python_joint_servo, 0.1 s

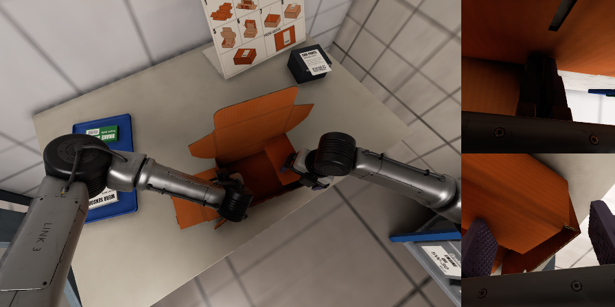R joints 42 55 -61 126 61 -87 98, 396 -226 84, 8 11 -99, -56 -82 -14, 93. L joints 73 9 -117 108 31 -93 -51, 433 2 24, 62 16 -77, -25 97 0, 3. Torso joints 350. Base. Head -6 66. Camera 220 -6 677, 41 -4 -91, -11 -99 0
right.servo_j([0.738, 0.957, -1.072, 2.207, 1.059, -1.520, 1.705])
right.gripper.move(0.093)
left.servo_j([1.277, 0.156, -2.043, 1.894, 0.535, -1.627, -0.896])
left.gripper.move(0.003)
torso.move(0.350)
base.move(0.000, 0.000, 0.000)
head.move(-0.107, 1.150)

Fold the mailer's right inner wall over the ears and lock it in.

right.servo_j([0.761, 0.933, -1.089, 2.179, 1.076, -1.548, 1.643])
right.gripper.move(0.069)
left.servo_j([1.265, 0.152, -2.050, 1.874, 0.532, -1.611, -0.897])
left.gripper.move(0.000)
torso.move(0.349)
